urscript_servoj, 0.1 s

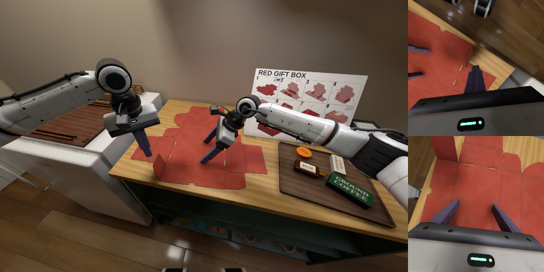R joints 74 28 -79 84 -89 65 -31, 527 -6 19, 7 50 -86, 99 -13 0, 100. L joints 83 43 -73 103 87 -102 87, 456 194 91, 1 0 -100, -47 88 0, 0. Torso joints 284. Base. Head 0 43. Camera 150 0 458, 73 0 -69, 0 -100 0
servoj([1.2957, 0.4893, -1.3787, 1.4742, -1.5542, 1.1416, -0.5382]) # right
rq_move(56) # right
servoj([1.4463, 0.7422, -1.2808, 1.7950, 1.5233, -1.7886, 1.5197]) # left
rq_move(255) # left
set_torso([0.284])
set_base([0.000, 0.000, 0.0000])
set_head([-0.0012, 0.7591])

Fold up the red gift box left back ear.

servoj([1.2798, 0.4796, -1.3935, 1.4625, -1.5726, 1.1265, -0.5393]) # right
servoj([1.4418, 0.6901, -1.2983, 1.6507, 1.4697, -1.7685, 1.4210]) # left
set_base([0.000, 0.000, -0.0004])
